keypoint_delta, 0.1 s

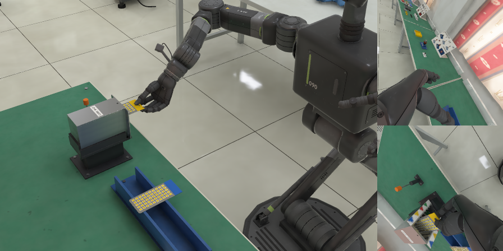R -163 809 1154, -71 11 -70, -7 97 23, 0, tips 15 40 124, 21 51 125, 3 49 124, -12 46 121, -28 49 109. L 350 550 708, -90 39 -17, -30 -28 91, 96, tips 15 12 123, 21 -106 124, 4 -106 125, -13 -107 122, -28 -104 102. Base. Camera 963, 0 61 79, 100 0 0

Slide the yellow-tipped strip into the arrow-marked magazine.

R477500484500500500500500500t500528487i497479489m502494497r500497498l500500500 B500500500
